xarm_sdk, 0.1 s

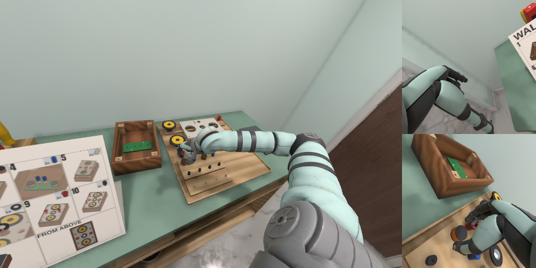R 483 -339 58, 0 0 -100, 100 -1 0, 42, tips 12 12 104, 17 66 105, 3 67 105. L 480 452 317, 14 3 -99, -97 -20 -14, 61, tips 13 11 103, 13 -89 104, 5 -37 63. Base. Head -43 29. Camera 182 -62 527, 51 -60 -62, -66 -73 16
right.set_servo_cartesian([483.4, -338.5, 57.9, 179.8, -0.1, 89.6])
right.set_gripper_position(442)
right.move_thumb(12.4, 12.0, 104.4)
right.move_index(17.5, 66.3, 104.9)
right.move_middle(3.1, 66.6, 104.9)
left.set_servo_cartesian([479.5, 452.1, 317.4, -172.1, -0.1, -78.2])
left.set_gripper_position(643)
left.move_thumb(12.9, 10.7, 103.2)
left.move_index(13.0, -88.9, 103.9)
left.move_middle(5.0, -36.8, 62.8)
base.move(0.0, 0.0, 0.0)
head.move(-42.9, 28.7)

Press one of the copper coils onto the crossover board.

right.set_servo_cartesian([484.5, -338.5, 42.3, 179.8, -0.1, 89.6])
right.set_gripper_position(443)
right.move_thumb(12.5, 11.6, 104.5)
right.move_index(17.4, 66.2, 104.7)
right.move_middle(3.1, 66.7, 104.9)
left.set_servo_cartesian([480.0, 451.8, 317.1, -172.1, -0.1, -78.2])
left.set_gripper_position(644)
left.move_thumb(12.7, 10.8, 103.4)
left.move_index(13.7, -88.7, 104.1)
left.move_middle(5.5, -36.2, 62.9)
head.move(-42.8, 28.7)
